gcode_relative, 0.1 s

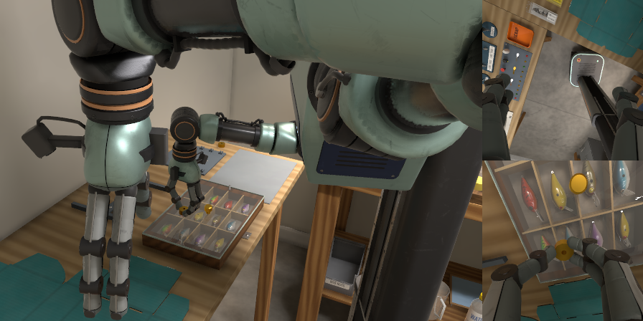R 349 -316 85, 0 -1 -100, -85 52 -1, 13, tips 0 -16 144, 12 14 146, -12 15 146. L 314 326 461, 0 0 -100, 0 -100 0, 126, tips 0 75 145, 12 -74 147, -12 -74 147. Base. Camera 204 697 763, 0 -89 -46, -100 -4 7

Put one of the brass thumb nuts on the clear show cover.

T1 G91 G1 X-0.9 Y22.1 Z0.2 A0.0 B-0.1 C3.9 S0.0
T2 G91 G1 X-0.1 Y0.4 Z-0.1
